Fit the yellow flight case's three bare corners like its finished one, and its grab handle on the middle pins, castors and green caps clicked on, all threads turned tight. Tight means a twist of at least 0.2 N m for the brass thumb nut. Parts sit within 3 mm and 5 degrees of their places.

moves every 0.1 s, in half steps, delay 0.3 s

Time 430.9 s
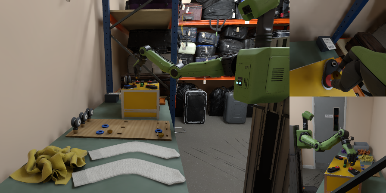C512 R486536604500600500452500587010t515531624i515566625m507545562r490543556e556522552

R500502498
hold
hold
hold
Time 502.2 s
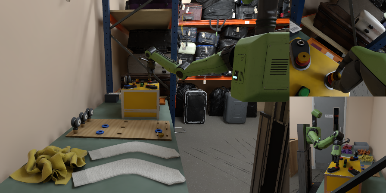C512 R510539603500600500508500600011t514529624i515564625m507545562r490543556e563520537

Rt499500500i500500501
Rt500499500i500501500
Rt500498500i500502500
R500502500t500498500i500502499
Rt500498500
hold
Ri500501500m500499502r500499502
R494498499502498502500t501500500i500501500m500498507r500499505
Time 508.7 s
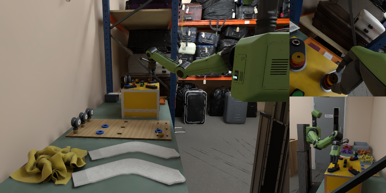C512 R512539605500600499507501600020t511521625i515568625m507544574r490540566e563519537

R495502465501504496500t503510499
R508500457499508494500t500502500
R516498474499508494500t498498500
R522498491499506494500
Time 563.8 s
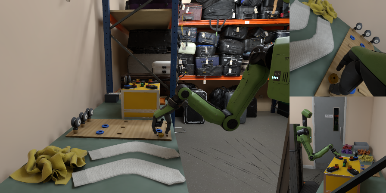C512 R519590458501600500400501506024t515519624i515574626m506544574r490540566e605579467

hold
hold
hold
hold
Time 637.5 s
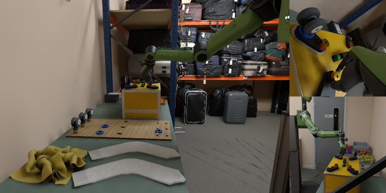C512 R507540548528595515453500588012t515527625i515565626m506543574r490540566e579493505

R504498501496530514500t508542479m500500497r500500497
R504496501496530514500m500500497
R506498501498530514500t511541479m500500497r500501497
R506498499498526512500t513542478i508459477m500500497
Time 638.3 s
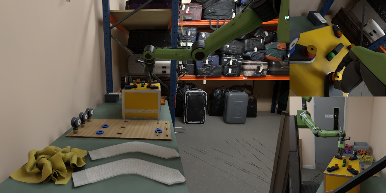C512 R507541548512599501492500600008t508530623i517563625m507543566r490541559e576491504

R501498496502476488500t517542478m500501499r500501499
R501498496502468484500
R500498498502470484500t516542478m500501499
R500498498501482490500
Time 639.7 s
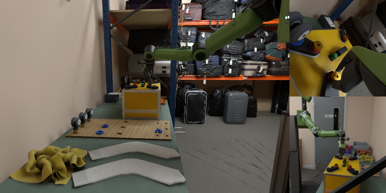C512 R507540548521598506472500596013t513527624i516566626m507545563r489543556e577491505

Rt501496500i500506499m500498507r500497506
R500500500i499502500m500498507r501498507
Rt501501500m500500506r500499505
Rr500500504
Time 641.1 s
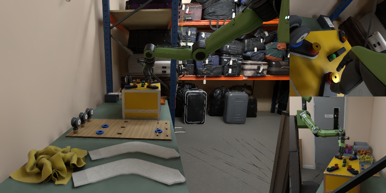C512 R507537548521597507472500596020t515522624i515572626m506544574r490540566e577491505

hold
hold
hold
Rt500499500i500501500
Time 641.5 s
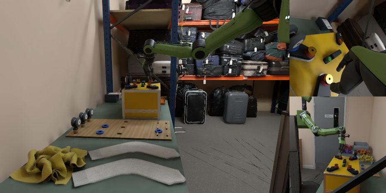C512 R507532548522597507472499596020t515522624i515572626m506544574r490540566e577489506

Rt500492501i500510501
Rt500480502i500522501
Rt500471499i500528498
Rt500475497i500522496
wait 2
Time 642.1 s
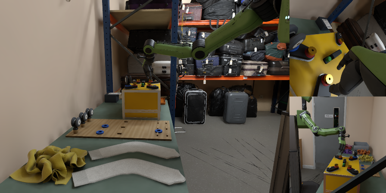C512 R507532548522597507472499596036t515513626i515584627m506544574r490540566e577489506

hold
hold
R497502490500496500500t500511501i500487502
R491508477500490500500t500516501i500481497
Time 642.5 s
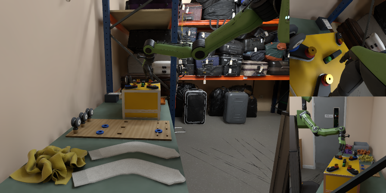C512 R507532548522597507472499596071t515489623i515606623m506544574r490540566e577489506

R485516451502480500500t500515496i500483494
R482522431502470502500t501512490i501487485
R484526415502464502500t501511485i500496492
R489526407501464504500t500505491i500497493
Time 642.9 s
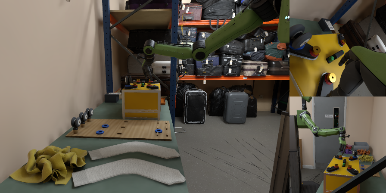C512 R506533545522597509467499594050t515501624i515589623m506544574r490540566e577490505

R496528402499464504500t499503498i500497498
R500528401497464504500t500508500i502490496m500500498r500500498
R506524400497464504500t500503498i500498500m501500500r501500500
R513520399495464505500t501507497i501496500m501500498r500500498
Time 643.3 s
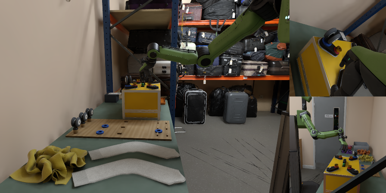C512 R503539526516598515443496582034t515513611i515580611m506544574r490540566e583499502

R521518400495466505500t500496497i499505500m500500501r500500501
R528516401493468505500t500496499
R534512402493468505500
R538508404493468505500
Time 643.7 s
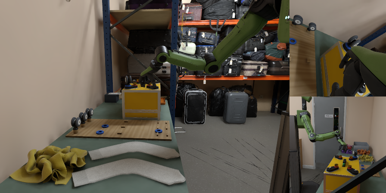C512 R505544505508598517423496564025t516519609i516574610m507544573r490540564e591508499

R539510413491472507500
R539518425491476505500
R530542446492482503500
R515568468492488501500
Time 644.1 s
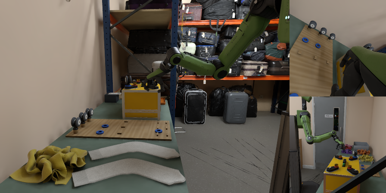C512 R512546484500599513410494544032t515515609i516579609m506544574r490540566e600516495

R504588486492492499500
R501598496492496497500
R500602500492496497500
R500598500492496497500
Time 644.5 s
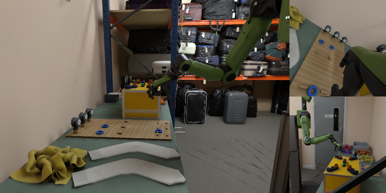C512 R518556474497600507406495533032t515515609i516579609m506544574r490540566e610521492

R502586502494498497500
R502568500496498499500
R500542500498498500500
R500520500
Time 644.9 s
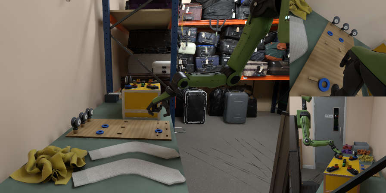C512 R518578474500600502405499530032t515515609i516579609m506544574r490540566e613524487

R500506502
hold
R500500500
hold
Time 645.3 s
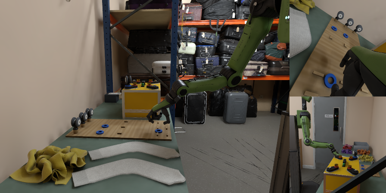C512 R518586474500600500404500529032t515515609i516579609m506544574r490540566e612525484

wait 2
R500508500500500500500
R500518500500498500500
R500532500500496500500
R500540500500494500500
R500540500500494500500
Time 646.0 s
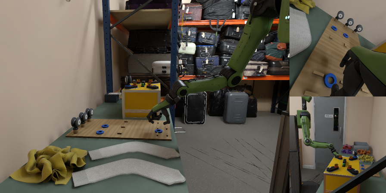C512 R518587474500600500404500529032t515515609i516579609m506544574r490540566e612525484

R500532500
R500520500500498502500
R500510500
R500504500
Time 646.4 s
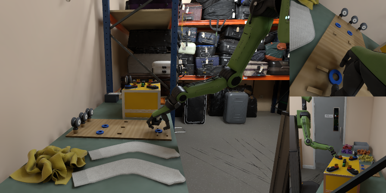C512 R518595474500600500403500526032t515515609i516579609m506544574r490540566e611525482

hold
hold
Rt501500500
hold
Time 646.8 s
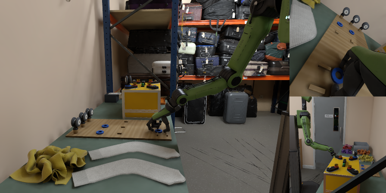C512 R518598474500600500403500525032t515515608i516579609m506544574r490540566e610525481

hold
Rt501505498i501495499
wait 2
R502502500t501504500i501495500
Ri501495500
Rt500503500i500495500
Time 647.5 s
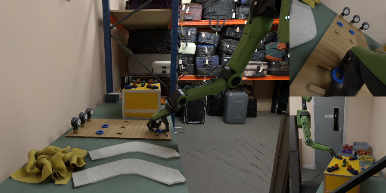C512 R517598474500600500403500525026t516519606i516575608m506544574r490540566e610525481

Rt500499500i499500500
Rt500500499i500498499m500500499
Rt500503499i501496498m500500497r500500497
Rt500505499i501494498
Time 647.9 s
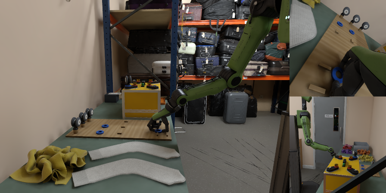C512 R518598474500600500403500525022t517521606i517572608m506544574r490540566e610525481

R500498500500500500500m500500497r500500497
R500496500t500506499i501493499m500500497r500500497
R498488500m500500497
R498476500500502500500m500500497r500500497
R500466500500504500500m500500497r500501497
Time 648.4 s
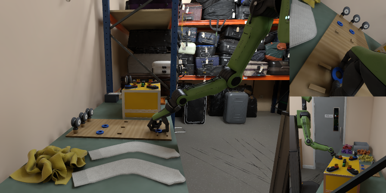C512 R518598474500600500403500525020t517522606i517570607m506544570r490540562e611525481

R500456500500506500500
R500458500500506500500m500500497r500501498
R500470498500504500500
R500484498
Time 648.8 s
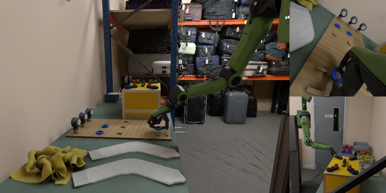C512 R518592474500600500404500527020t517522607i517570608m506544567r490541558e612525482

R500492500500502500500m500501498r500501499
hold
hold
hold
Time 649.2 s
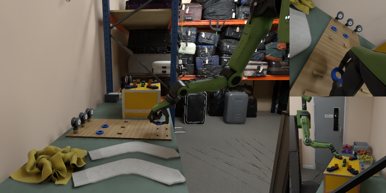C512 R518587474500600500404500529020t517522607i517570608m506544564r490542557e612525484

hold
R496488501500504498500
R491472507500510498500
R486446516500518498500
R484426524501526496500
R484410528501532496500
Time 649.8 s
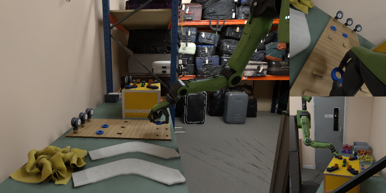C512 R517585475500600500405500531020t517522607i517570608m506545563r490542556e612524485

R490402529500534498500
R496400528502534498500
R504402525502536500500
R511402524502536500500
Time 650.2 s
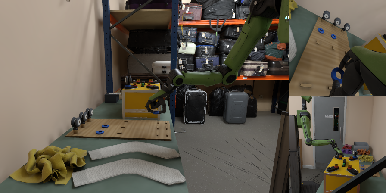C512 R514570479502600499412502548020t517522607i517570608m506545563r490542556e607521488

R517406525502536500500
R521412521502534502500
R524424518502530502500
R518444513502522502500
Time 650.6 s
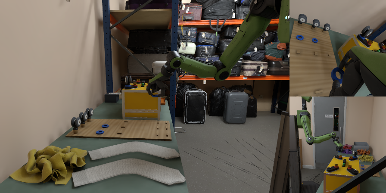C512 R515549485502600500428502569020t517522607i517570608m506545563r490542556e601517493

R511468508502512500500
R505486505500506498500
hold
R500502500500500500500
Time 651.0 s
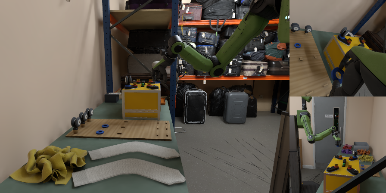C512 R519533488499600500445499583020t517522607i517570608m506545563r490542556e596512497

hold
B500500499
B500500491
B500500476
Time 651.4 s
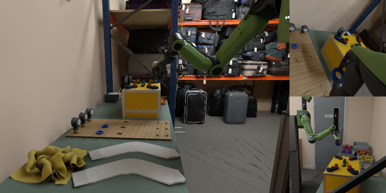C512 R520531489500600501447499585020t517522607i517570608m506545563r490542556e595512497

B500500458
R502500502 B500500445
R504500503 B500500437
B500500433
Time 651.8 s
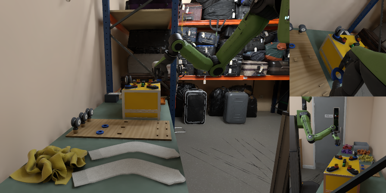C512 R522531493500600501450499586020t517522607i517570608m506545563r490542556e598512499

R500498500 B500500435
B500500442
B500500453
B500500467
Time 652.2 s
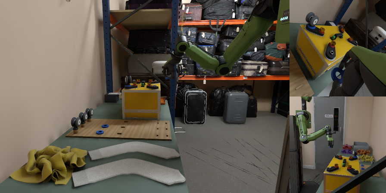C512 R538531518500600501466499594020t517522607i517570608m506545563r490542556e613512509

R500500498 B500500483
R499500496 B506500496
B518500502
B533500501
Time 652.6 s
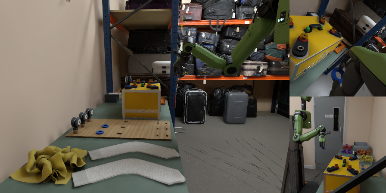C512 R554531535500600501481499598020t517522607i517570608m506545563r490542556e628512516

B546500501
R490504503 B554500500
B555500500
B550500500
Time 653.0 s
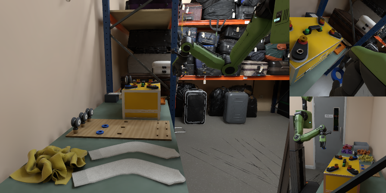C512 R545531535499600501481499598020t517522607i517570608m506545563r490542556e615512516

B540500500
B526500499
B511500499
hold
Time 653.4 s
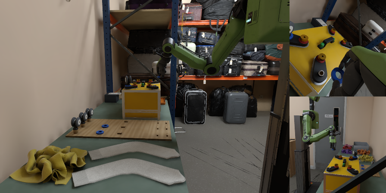C512 R523531537500600501481499598020t517522607i517570608m506545563r490542556e597512518

hold
hold
hold
hold
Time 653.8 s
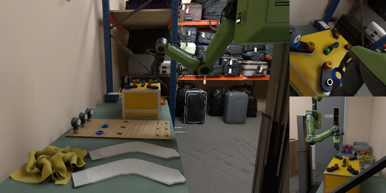C512 R516531538500600501481499598020t517522607i517570608m506545563r490542556e590512518

R496508499500498500500
R498514500
R500518500498498500500
R496516499
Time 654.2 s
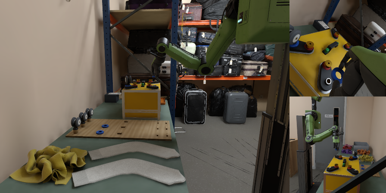C512 R517531538500600501481499598020t517522607i517570608m506545563r490542556e590512518

R496510499500498500500
R498504500
hold
hold
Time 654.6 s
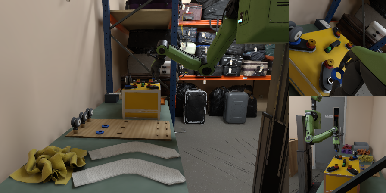C512 R516534538500600500480500598020t517522607i517570608m506545563r490542556e591513517

hold
hold
R500506500500498500500
R500512500
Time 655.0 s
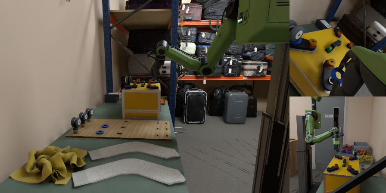C512 R516535538500600500479500598020t517522607i517570608m506545563r490542556e591513517

R502520498500496500500
R502528498500494500500
R502532500500494502500
R502530500500494502500
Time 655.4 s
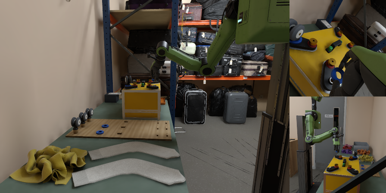C512 R516536538500600500478500598020t517522607i517570608m506545563r490542556e592513517

R500524500500494500500
R500518500500494500500
R500512498500496500500
R500508498
